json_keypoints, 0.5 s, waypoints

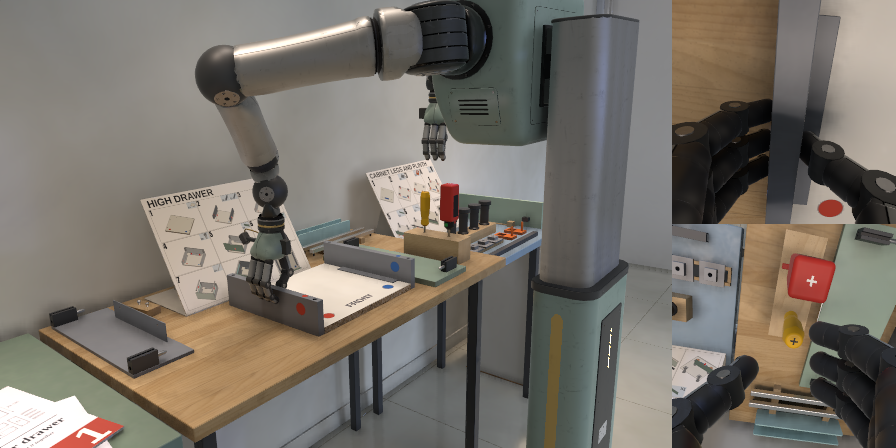R 429 -363 310, 1 1 -100, -26 96 0, 36, tips 0 -27 145, 23 26 146, 0 26 146, -23 26 146. L 462 277 65, 2 3 -100, 2 -100 -3, 12, tips 0 16 144, 23 -14 146, 0 -14 146, -23 -14 146. Base. Camera -462 1073 521, 65 -72 -24, -75 -67 -4
{"right": {"points": [428.4, -363.7, 429.9, 436.7, -389.9, 309.8, 422.0, -336.1, 310.0], "thumb": [0.0, -27.5, 144.9], "index": [23.0, 26.0, 146.3], "middle": [0.0, 26.0, 146.3], "ring": [-23.0, 26.0, 146.3]}, "left": {"points": [459.6, 273.4, 185.3, 462.3, 260.9, 64.9, 461.7, 292.5, 65.8], "thumb": [0.0, 15.6, 143.9], "index": [23.0, -13.7, 146.3], "middle": [0.0, -13.7, 146.2], "ring": [-23.0, -13.8, 146.2]}, "base": [0.0, 0.0, 0.000]}

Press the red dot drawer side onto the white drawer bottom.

{"right": {"points": [430.0, -362.7, 429.8, 438.3, -389.2, 309.7, 423.3, -334.9, 309.9], "thumb": [0.0, -27.4, 145.1], "index": [23.0, 26.3, 146.3], "middle": [0.0, 26.3, 146.3], "ring": [-23.0, 26.3, 146.3]}, "left": {"points": [461.4, 274.3, 185.3, 463.6, 267.0, 65.1, 463.1, 287.0, 65.6], "thumb": [0.0, -9.5, 130.6], "index": [23.0, 1.0, 140.4], "middle": [0.0, 0.9, 140.4], "ring": [-23.0, 0.9, 140.6]}, "base": [0.3, -0.2, 0.000]}
